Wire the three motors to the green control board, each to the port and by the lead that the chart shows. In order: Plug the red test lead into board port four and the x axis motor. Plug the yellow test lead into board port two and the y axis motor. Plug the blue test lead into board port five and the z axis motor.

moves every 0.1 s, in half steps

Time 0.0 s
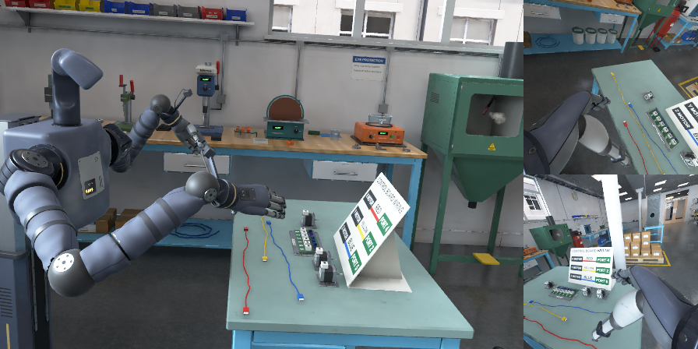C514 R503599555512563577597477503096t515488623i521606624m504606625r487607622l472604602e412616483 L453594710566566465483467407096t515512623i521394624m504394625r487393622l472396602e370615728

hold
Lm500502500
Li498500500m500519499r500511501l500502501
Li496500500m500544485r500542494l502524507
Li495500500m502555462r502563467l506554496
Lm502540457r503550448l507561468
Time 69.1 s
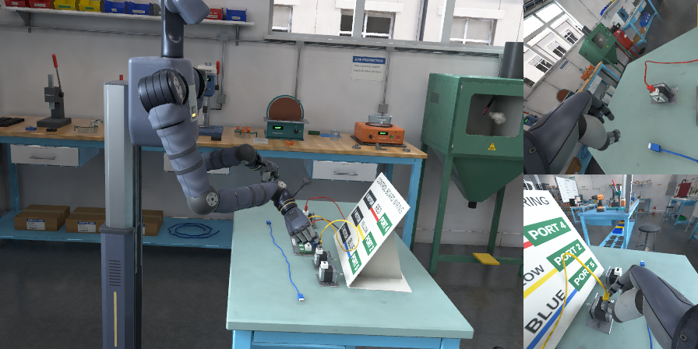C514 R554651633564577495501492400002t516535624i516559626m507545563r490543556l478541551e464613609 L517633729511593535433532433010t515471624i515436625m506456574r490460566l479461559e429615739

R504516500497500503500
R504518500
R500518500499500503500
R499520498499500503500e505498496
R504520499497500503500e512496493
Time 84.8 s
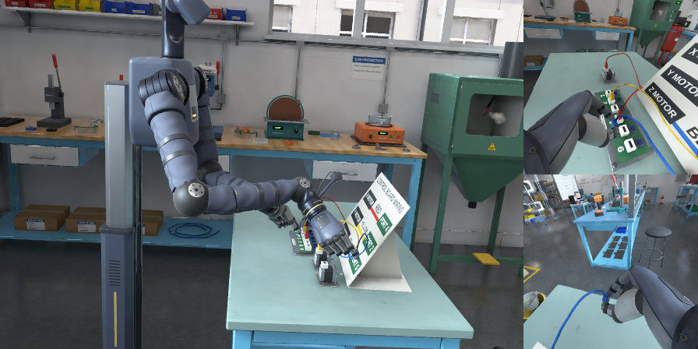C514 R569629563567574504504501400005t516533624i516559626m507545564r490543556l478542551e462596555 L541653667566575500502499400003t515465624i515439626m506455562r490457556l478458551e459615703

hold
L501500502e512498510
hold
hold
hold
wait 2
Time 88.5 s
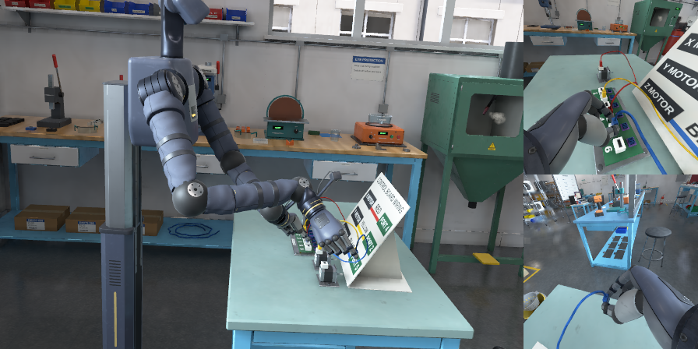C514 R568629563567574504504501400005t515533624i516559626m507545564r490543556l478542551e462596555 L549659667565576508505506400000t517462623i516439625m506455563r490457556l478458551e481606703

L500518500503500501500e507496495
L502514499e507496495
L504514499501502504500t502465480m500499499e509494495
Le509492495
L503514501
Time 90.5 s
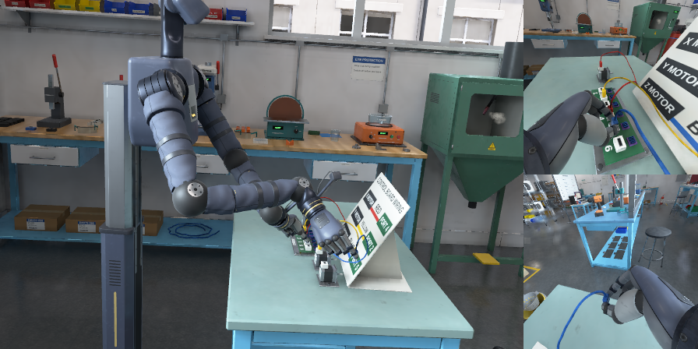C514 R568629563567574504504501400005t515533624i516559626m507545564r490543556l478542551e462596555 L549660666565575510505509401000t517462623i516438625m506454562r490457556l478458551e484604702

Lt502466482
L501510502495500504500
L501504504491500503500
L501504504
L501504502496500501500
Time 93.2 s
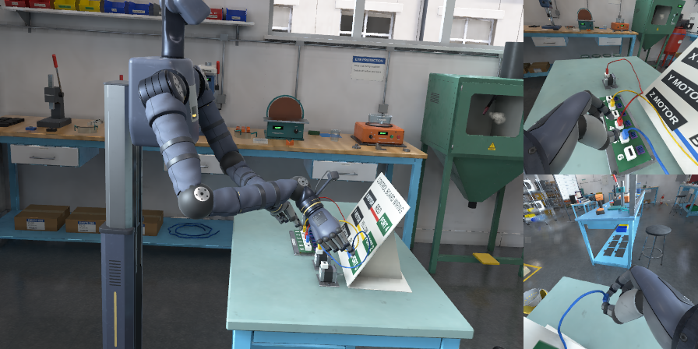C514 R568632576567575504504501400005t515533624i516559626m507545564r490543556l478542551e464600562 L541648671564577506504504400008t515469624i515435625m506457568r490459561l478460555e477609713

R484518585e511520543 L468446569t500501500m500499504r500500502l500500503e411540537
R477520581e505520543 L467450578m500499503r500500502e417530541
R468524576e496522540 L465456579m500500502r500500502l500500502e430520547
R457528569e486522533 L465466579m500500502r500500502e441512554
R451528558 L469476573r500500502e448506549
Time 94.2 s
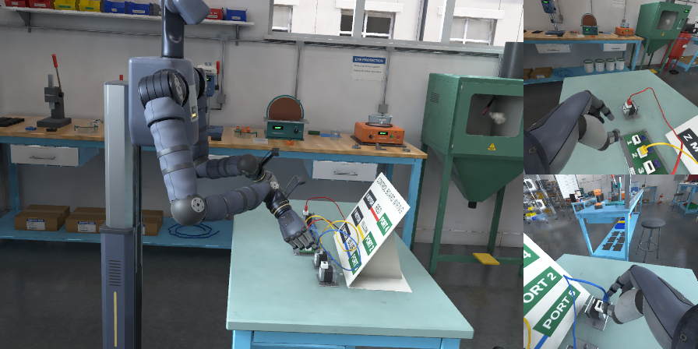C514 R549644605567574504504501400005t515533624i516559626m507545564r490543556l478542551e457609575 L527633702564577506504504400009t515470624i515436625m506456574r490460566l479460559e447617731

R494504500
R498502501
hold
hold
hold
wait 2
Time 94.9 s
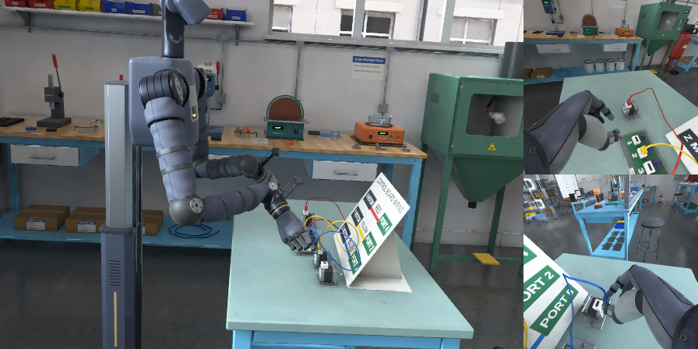C514 R548645605567575504504501400005t515533624i516559626m507545564r490543556l478542551e456609575 L527633702564577506505504400009t515470624i515436625m506456574r490460566l479460559e446617731

R511502502498504505500
R525504504495506508500
R530506502
R528510500
R521510499498500501500
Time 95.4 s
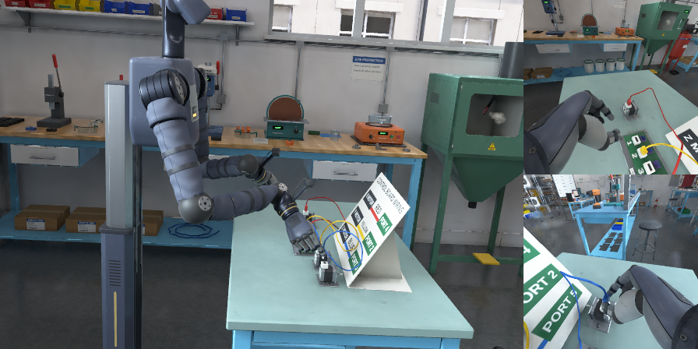C514 R554647605564577500501499400005t515533624i516559626m507545564r490543556l478542551e461609579 L527633702564577506505504400009t515470624i515436625m506456574r490460566l479460559e446617731

R515510499
R506510500
R502510499
R500512500
R500510500
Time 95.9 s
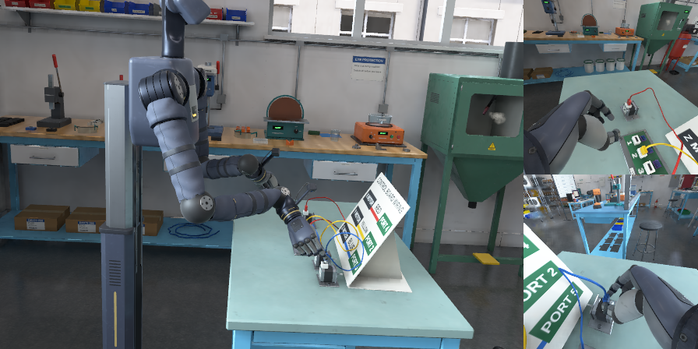C514 R556650605564577499501498400005t515533624i516559626m507545564r490543556l478542551e463609581 L527633702564577506505504400009t515470624i515436625m506456574r490460566l479460559e446617731

R498508501
R498508501
R500508500
Rt501510497i501490497
Rt501512497i502489497m500500499
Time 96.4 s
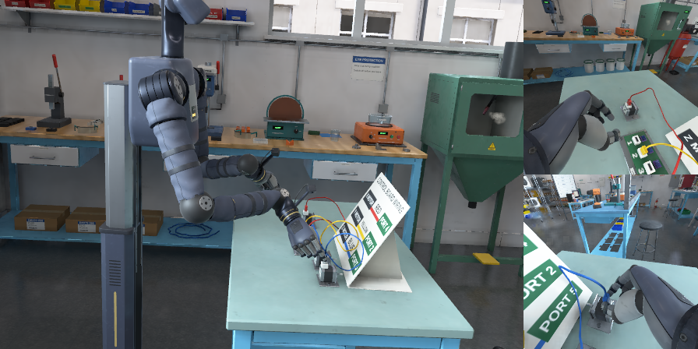C514 R555651605564577499501498400004t516533624i516559626m507545564r490543556l478542551e462609581 L527633702564577506505504400009t515470624i515436625m506456574r490460566l479460559e446617731

Rt501513496i502487496
Rt501518494i503481493
R500506500499496503500t503529487i506470485m500499501r500500501l501500501
R500506500497494503500t504538480i508461478
R503508501497502503500m499500500r500501500
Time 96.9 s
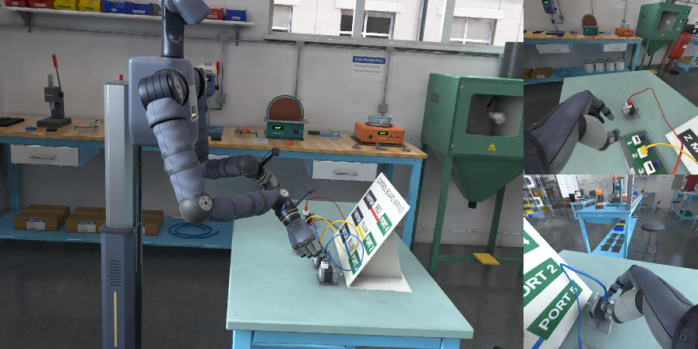C514 R555651605563578500503497400002t517535623i516559626m507544564r490543557l479542552e462609580 L527633702564577506505504400009t515470624i515436625m506456574r490460566l479460559e446617731

R503510503496508501500i508461477m500501499l500500499
R503512501496504501500i508461477r500500499
R502514499496498501500r500500499
R500514500496496501500
R497516499496498501500
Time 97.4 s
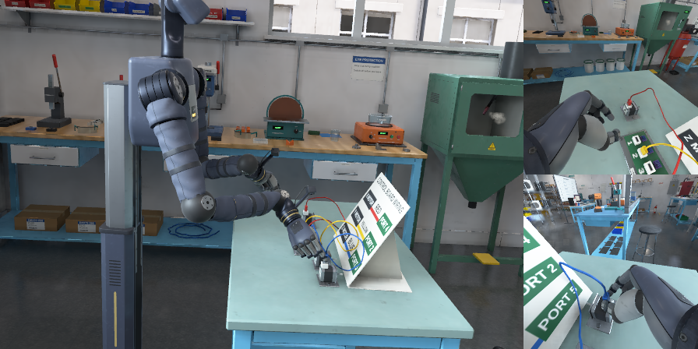C514 R555651605563577496502493400002t517536623i516560626m507545563r490543556l478542551e463610583 L527633702564577506505504400009t515470624i515436625m506456574r490460566l479460559e446617731

R502516499
R504518500497500503500
R503518501
R498518501499500503500e504500499
R500520500499500503500
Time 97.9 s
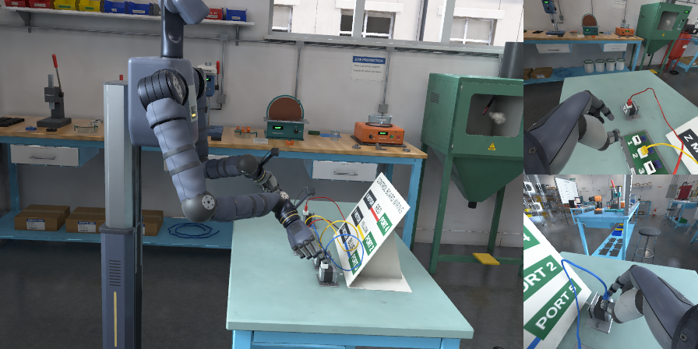C514 R555653606563577494502491400001t518536623i516560626m507545563r490543556l478542551e464610583 L527633702564577506505504400009t515470624i515436625m506456574r490460566l479460559e446617731

R506518498498500501500
Rt502535482i509459476
R502516499499500503500
R503512497501500504500
R503508497506500504500
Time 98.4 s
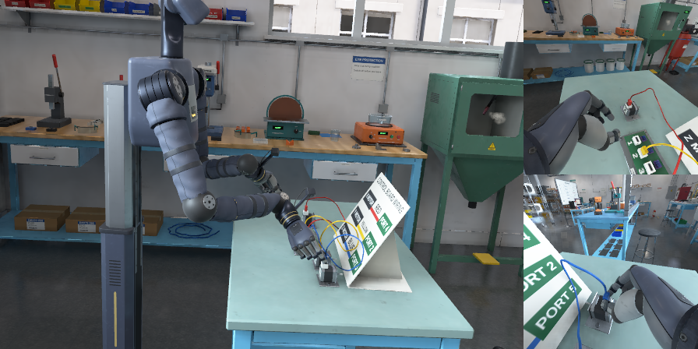C514 R555653606563577494502491400002t517536623i516560626m507545563r490543556l478542551e464610583 L527633702564577506505504400009t515470624i515436625m506456574r490460566l479460559e447617731

R500506496510500503500
R500502496509500501500
hold
hold
R502508499496500500500
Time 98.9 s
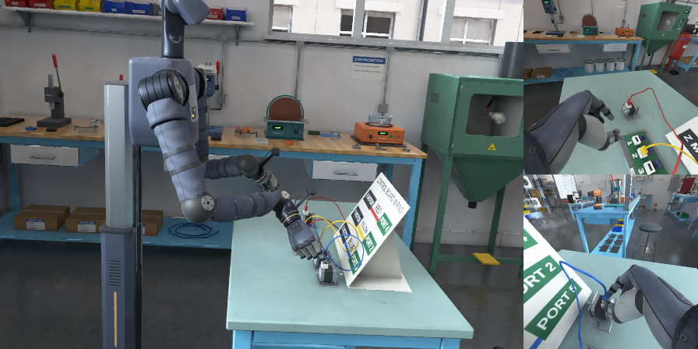C514 R555652605563578497502495400002t516536623i516560626m507545563r490543556l478542551e463610582 L527633702564577506505504400009t515470624i515436625m506456574r490460566l479460559e447617731

R503510501489500500500
R501512502489500500500
R498516501492500501500
R500516500
R502516499t502535481i509459475
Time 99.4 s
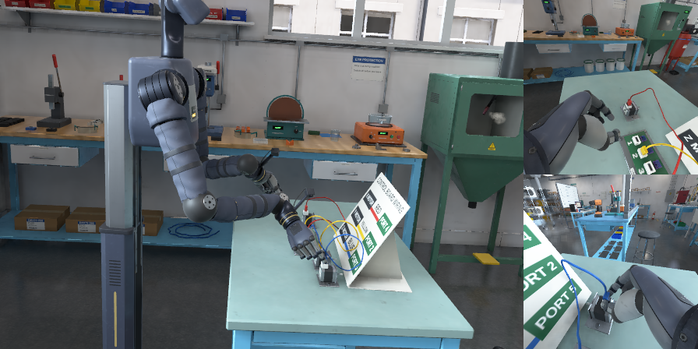C514 R555653606564576492501488401002t517536623i515560626m507545563r490543556l478542551e464610584 L527633702564577506505504400009t515470624i515436625m506456574r490460566l479460559e447617731

hold
hold
R501510497503500503500
R501504497508500504500t501534482
R501502497507498502500
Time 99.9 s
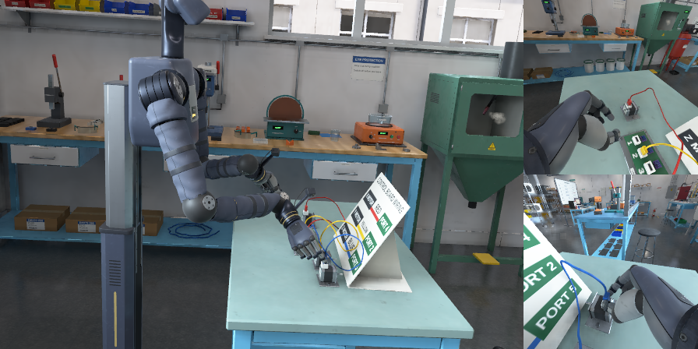C514 R555652606563577494502491400002t516536623i516560626m507545563r490543556l478542551e464610583 L527633702564577506505504400009t515470624i515436625m506456574r490460566l479460559e447617731

R501504497
hold
hold
R501500497
R501496497
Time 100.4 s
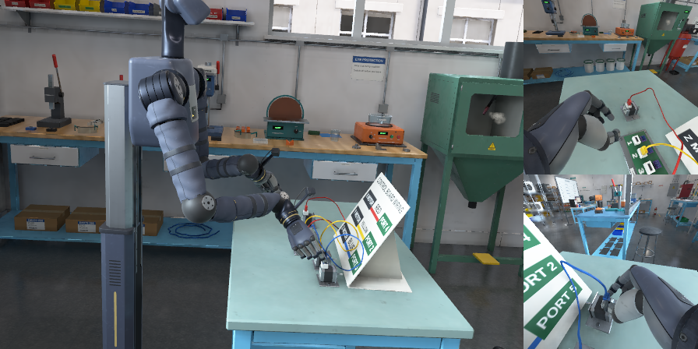C514 R555652606563577495502492400002t516536623i516560626m507545563r490543556l478542551e463610583 L527633702564577506505504400009t515470624i515436625m506456574r490460566l479460559e447617731

R499496498t501532484i508461478
Rt500525489i506468484m500500499r500501499l500501499
R499496498500502500500t500523491i506470486
Rt501527488i506467483
R500498500500500500500t502532485i507464481l500499500
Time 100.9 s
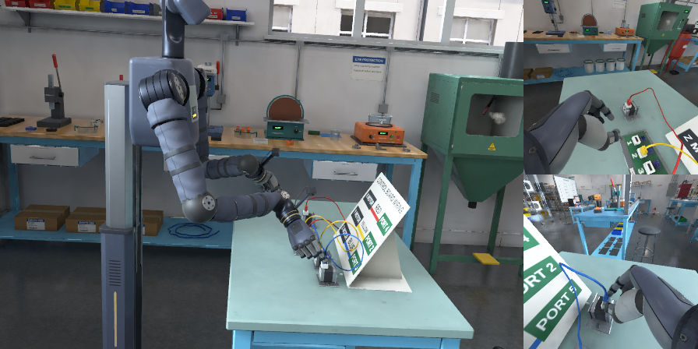C514 R555652605563578495501492400003t514534624i516559626m507545562r490544555l478543550e463610583 L527633702564577506505504400009t515470624i515436625m506456574r490460566l479460559e447617731

Rt504536481i508462477r500499500
Rt503529487i506469484 Lt500505500i500495500
Rt501510497i502489496r500501500l500501500 Lt500514500i500487500
Rt500499500i500501500r500501500 Lt500518500i500482500
Rt500498500i500502500
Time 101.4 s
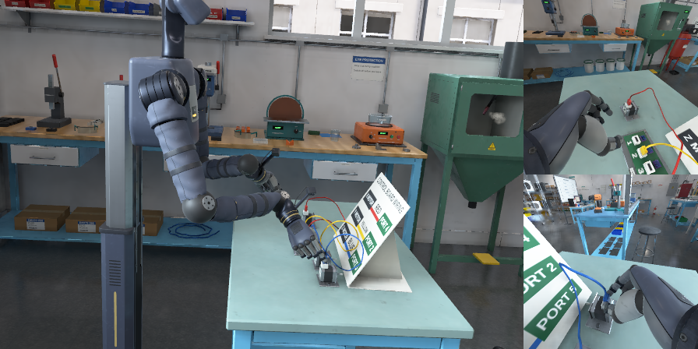C514 R555652605563578495502492400005t514533624i516561626m507545562r490544555l477543550e463610583 L527633702564577506505504400031t515485624i515421625m506456574r490460566l479460559e447617731

Rt500497500i500503500
R496496501t500496500i500503500
R492490501t500488500i499511499m500499505r500499502l501498503
R483482500t500481500i499518499m500497506r500498504l501497505
R474472499t501483500i500518499m499500506r500498505l501497506e489498481
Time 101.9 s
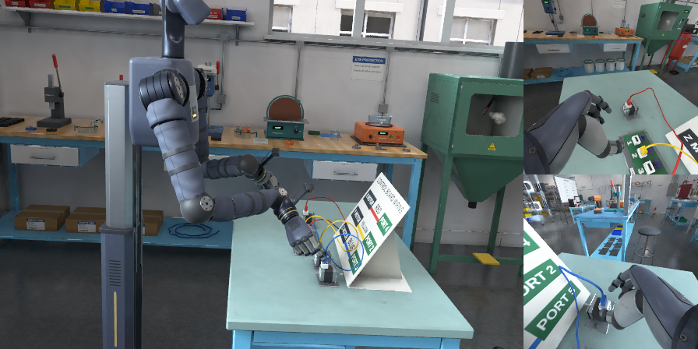C514 R553649605563578495502492400027t514517624i515576625m507543567r490542558l478540554e462610582 L527633702564577506505504400037t515489624i515417625m506456574r490460566l479460559e447617731

R463460492499498503500i500511500m499500506r500498507l500499502e484496469
R454452485496496506500m500500506l501499503e477494461
R442450475493494509500r500499504l501499503e472490453
R434452467491490510500m500500502e467486444
R429460462487488511500r500500501e460482438
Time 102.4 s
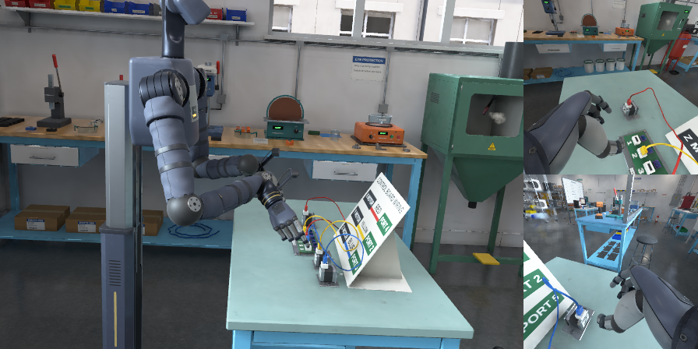C514 R537636599558581494509487401038t515510624i515583625m506543574r490540565l479538558e455608570 L527633702564577506505504400037t515489624i515417625m506456574r490460566l479460559e447617731

R425470459486488514500r500500501l500501501e458478437
R429482462488488513500e460476442
R440492469490488512500e463476452
R458500477491492510500e475482467
R476502486494494507500
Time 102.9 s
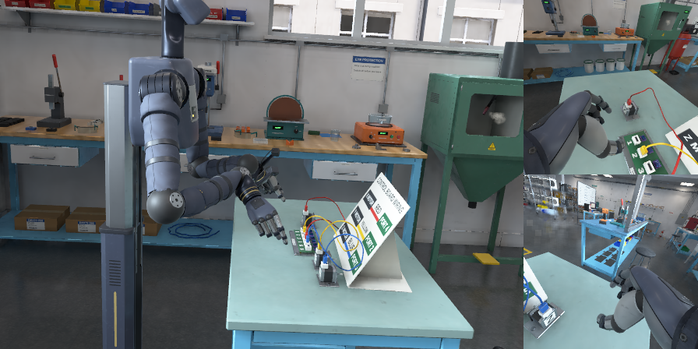C514 R521633591550586491520478405038t515510624i515583625m506544574r490540566l479539559e445601555 L527633702564577506505504400037t515489624i515417625m506456574r490460566l479460559e447617731

R489502493
R497502499498500501500
hold
hold
hold
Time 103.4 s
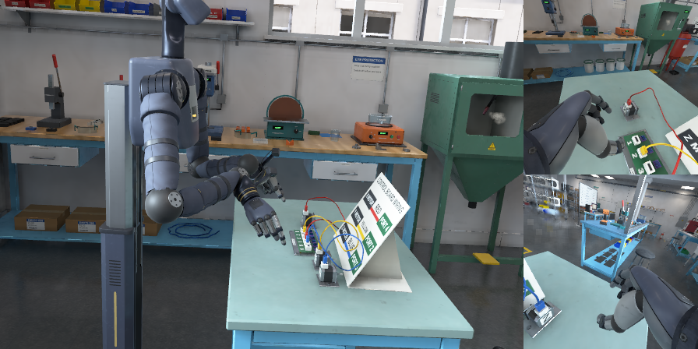C514 R520633590549586490521477405038t515510624i515583625m506544574r490540566l479539559e444601554 L527633702564577506505504400037t515489624i515417625m506456574r490460566l479460559e447617731

hold
hold
hold
hold
hold
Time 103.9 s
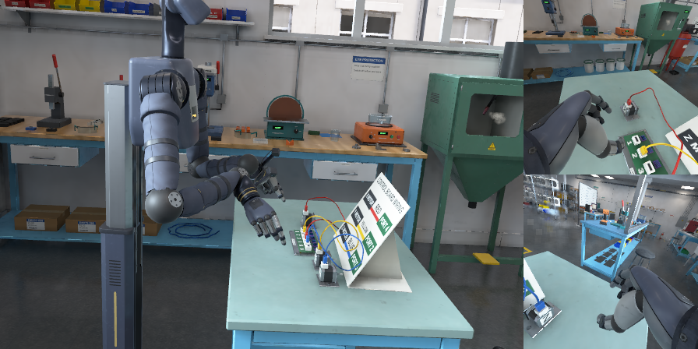C514 R520633590549586490521477405038t515510624i515583625m506544574r490540566l479539559e444601554 L527633702564577506505504400037t515489624i515417625m506456574r490460566l479460559e447617731

done
